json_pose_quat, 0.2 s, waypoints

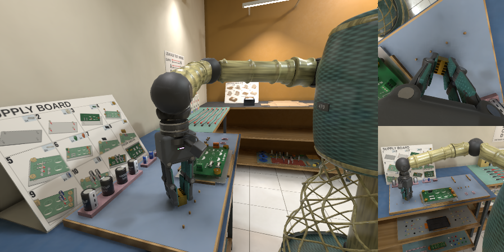R 687 276 48, 0 0 -100, 86 51 0, 23. Base. Camera 627 648 300, 7 -97 -24, -100 -6 -5
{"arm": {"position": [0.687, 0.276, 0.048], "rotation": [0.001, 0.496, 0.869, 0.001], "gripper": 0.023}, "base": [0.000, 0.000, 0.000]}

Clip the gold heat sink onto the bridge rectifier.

{"arm": {"position": [0.686, 0.274, 0.062], "gripper": 0.000}}
